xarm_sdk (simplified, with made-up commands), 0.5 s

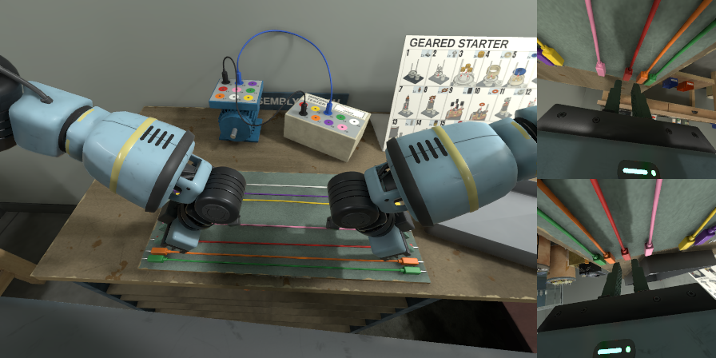R 396 -254 897, 4 -71 -70, 100 5 0, 18. L 368 248 898, -4 70 -71, -100 -5 1, 18. Base. Camera 170 7 1348, 63 6 -77, 9 -100 0
right.set_servo_cartesian([396.1, -254.2, 897.0, 179.8, 45.7, 92.9])
right.set_gripper_position(142)
left.set_servo_cartesian([367.6, 247.6, 897.8, 179.3, 44.9, -87.4])
left.set_gripper_position(142)
base.move(0.0, 0.0, 0.0)

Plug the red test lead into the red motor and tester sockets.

right.set_servo_cartesian([398.9, -254.6, 880.3, 179.8, 45.7, 93.4])
left.set_servo_cartesian([371.4, 246.5, 879.8, 179.3, 44.8, -87.4])
base.move(0.0, -0.2, 0.0)
